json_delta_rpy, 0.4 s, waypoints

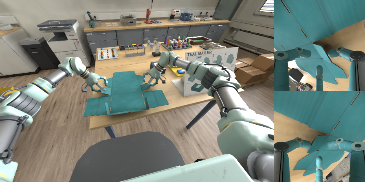R 606 -191 37, 1 49 -87, 3 87 49, 46, tips 0 -31 133, 26 15 132, -27 15 132. L 614 122 42, -2 -48 -88, 2 88 -48, 46, tips 0 31 133, 26 -16 133, -27 -16 133. Base. Head -11 46. Camera 107 -16 511, 68 -13 -72, -19 -98 0

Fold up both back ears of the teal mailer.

{"right": {"position": {"x": 0.6, "y": 14.9, "z": 22.2}, "rotation": {"roll": 0.1, "pitch": 0.0, "yaw": 0.1}, "thumb": {"thumb_x": 0.0, "thumb_y": 0.4, "thumb_z": -0.1}, "index": {"index_x": 0.3, "index_y": 0.1, "index_z": 0.1}, "middle": {"middle_x": -0.3, "middle_y": 0.1, "middle_z": 0.1}}, "left": {"position": {"x": -0.5, "y": -14.7, "z": 18.5}, "grip": 0.32, "thumb": {"thumb_x": 0.0, "thumb_y": -0.3, "thumb_z": -0.4}, "index": {"index_x": 0.2, "index_y": -0.3, "index_z": -0.2}, "middle": {"middle_x": 0.2, "middle_y": 0.1, "middle_z": -0.5}}, "base": {"forward": 0.0, "left": -0.1, "turn_left": 0.0}}
